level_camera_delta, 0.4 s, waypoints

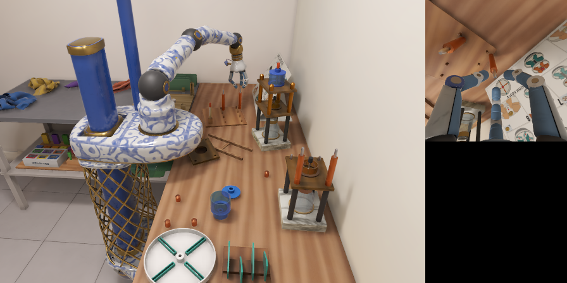R 150 608 1571, 15 99 3, 96 -15 22, 32, tips 0 -24 147, 21 12 146, -21 12 146. Base. Camera 762, -1 53 85, 100 1 0

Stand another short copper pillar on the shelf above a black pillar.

R501551499t500500500i500500500m500500500 B500500500
